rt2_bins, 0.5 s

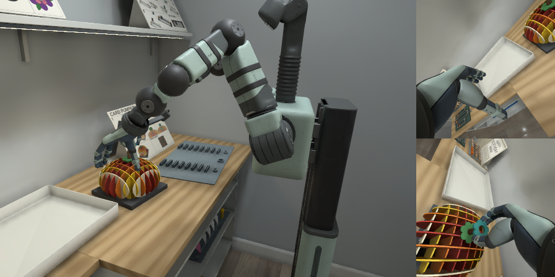R 616 -13 213, -1 1 -100, 67 74 0, 35, tips 13 15 105, 20 62 105, 5 64 105, -8 36 47. L 440 352 297, 0 0 -100, -100 0 0, 81, tips 13 10 103, 18 -89 104, 3 -89 105, -11 -90 102. Base. Camera 50 965 607, 24 -92 -31, -96 -27 4

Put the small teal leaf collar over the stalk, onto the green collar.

0 131 133 119 127 127 131 191 128 128 128 128 128 128 128 128 128 128 128 128 128 128 128 128 128 128 0 128 128 128 128 128 128 128 128 128 128 128 128 128 128 128
